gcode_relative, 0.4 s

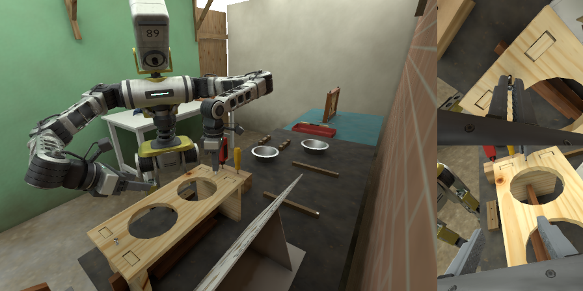R 502 -118 243, -42 70 -58, 86 50 -1, 72. L 432 135 198, -1 0 -100, 88 -48 -1, 8. Base. Camera 1041 -51 561, -87 29 -40, 33 94 -4

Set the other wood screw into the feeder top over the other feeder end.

T2 G91 G1 X0.1 Y0.1 Z-3.0 A0.0 B0.0 C0.0 S0.0
